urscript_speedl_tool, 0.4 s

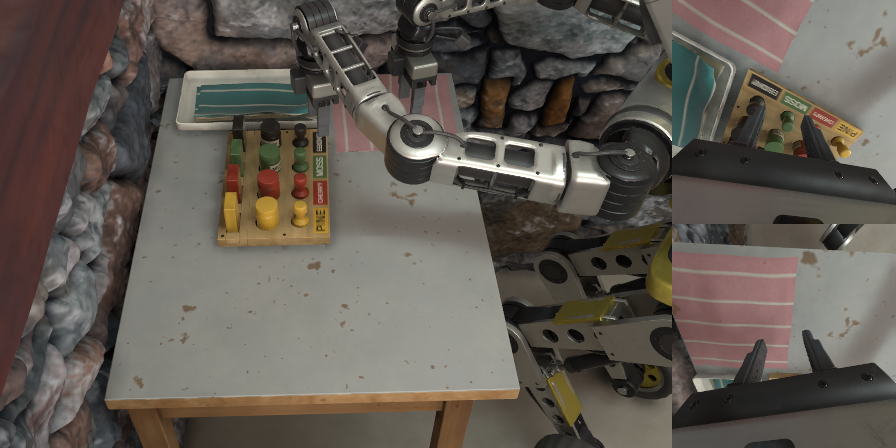R 137 892 1132, 0 100 0, 29 0 -96, 51. L -35 891 1079, 0 100 1, 30 0 -96, 50. Base. Camera 1004, 0 74 68, 100 0 0

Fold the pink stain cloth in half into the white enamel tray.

speedl(in_tool([0.001, -0.001, 0.000, 0.00, 0.00, 0.00]), a=5) # right
rq_move(138) # right
speedl(in_tool([0.001, -0.001, 0.000, 0.00, 0.00, 0.00]), a=5) # left
rq_move(139) # left
set_base([0.001, 0.000, -0.484])
